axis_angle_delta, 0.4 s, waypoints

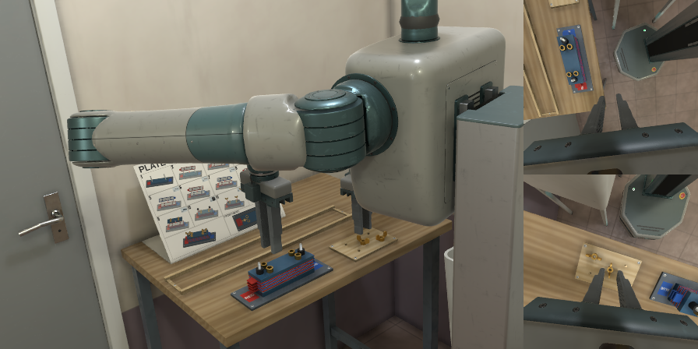R 414 -328 63, 0 0 -100, 3 100 0, 29. L 374 84 212, 0 0 -100, -98 19 0, 27. Base. Camera -473 940 864, 66 -66 -37, -73 -68 -9

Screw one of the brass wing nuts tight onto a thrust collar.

right position: 0.2 -0.1 -4.1; rotation: -0.02 0.11 -0.99 0.6
left position: 0.0 0.0 0.0; rotation: -0.40 -0.91 -0.09 0.1
base: 0.0 0.0 0.0
